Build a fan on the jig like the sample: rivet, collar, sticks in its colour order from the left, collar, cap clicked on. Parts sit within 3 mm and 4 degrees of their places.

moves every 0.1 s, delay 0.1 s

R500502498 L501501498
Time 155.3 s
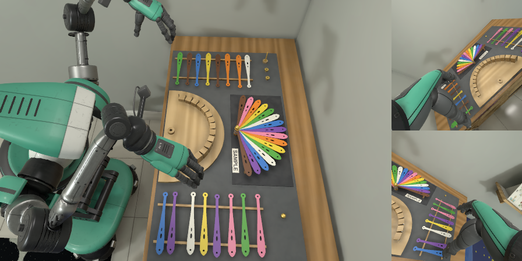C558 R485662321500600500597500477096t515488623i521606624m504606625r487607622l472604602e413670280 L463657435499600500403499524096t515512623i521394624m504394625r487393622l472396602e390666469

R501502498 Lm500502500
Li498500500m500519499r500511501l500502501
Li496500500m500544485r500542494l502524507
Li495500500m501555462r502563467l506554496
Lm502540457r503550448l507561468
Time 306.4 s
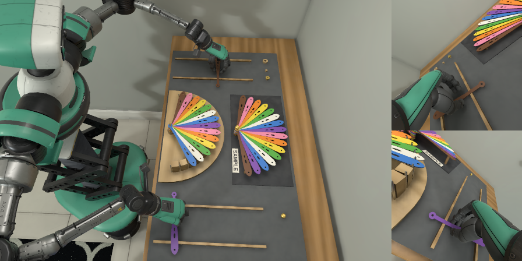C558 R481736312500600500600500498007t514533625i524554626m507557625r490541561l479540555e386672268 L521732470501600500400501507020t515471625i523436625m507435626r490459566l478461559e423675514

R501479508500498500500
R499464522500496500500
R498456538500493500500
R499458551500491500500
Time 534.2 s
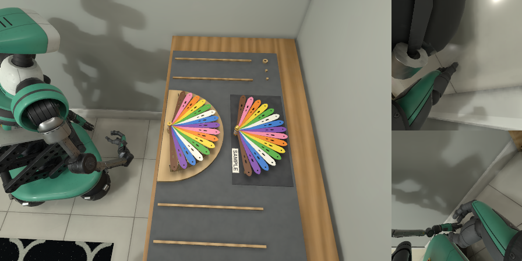C558 R369863462410506542542534584033t515523625i524571625m506570626r490540566l479539560e370788382 L290925536506559581461427556000t559404582i524408620m504380623r483371611l461382590e282794503

Lt476531520i496550443m501581444r507593455l517582480
Lt477519512i499512462m501533448r504552439l513558456
Lt486514506r501511458l508519458
Li498501496m500500493l503501484
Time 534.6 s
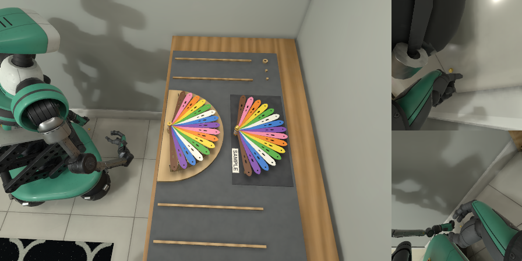C558 R369863462410506542542534584033t515523625i524571625m506570626r490540566l479539560e370788382 L290925536506559581461427556000t546421600i522457567m506461570r490462562l477463561e282794503

Li498500497m500499495r500500496l501500495
L499499500t495512497i498499498m500499496l501500497e494500500
L498498502l501500498e483499500
L496496506501500501500t499505500i499500499l500500498e471497498
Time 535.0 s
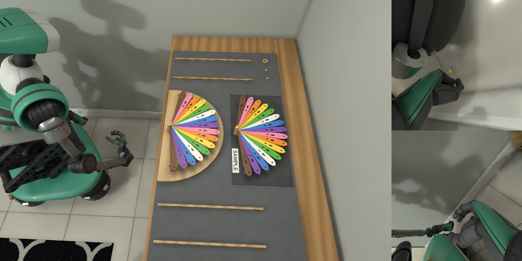C558 R369863462410506542542534584033t515523625i524571625m506570626r490540566l479539560e370788382 L289925536506559581461427556000t537433602i519457564m506460565r490462558l478463555e280794503

L494492512501500502500t499503500e465496496
L492489517501500503500t499501499
L491487519502500503500t499501500
L492489516502500503500t499500500
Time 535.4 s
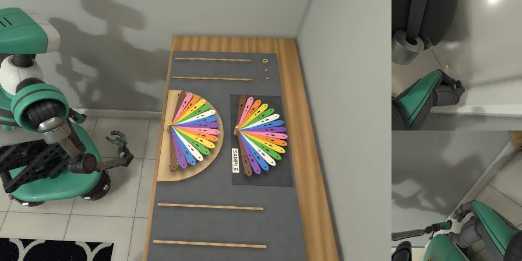C558 R369863462410506542542534584033t515523625i524571625m506570626r490540566l479539560e370788382 L286921543504557582464425555000t536435602i519457563m506460564r490462558l478463554e267792501

L494492511t499500500
L497496506
L499498502
hold
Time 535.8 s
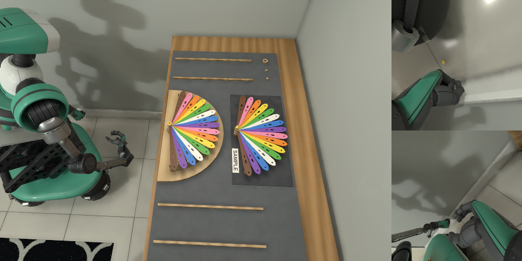C558 R369863462410506542542534584033t515523625i524571625m506570626r490540566l479539560e370788382 L285919546503557582465423554000t535435602i519457563m506460564r490462558l478463554e265792498

hold
hold
Lt501499500i499501504
L500500500t508496501i501496530m500501518r501503505l501500501
Lt522490497i507461555m499476554r499495538l500501518
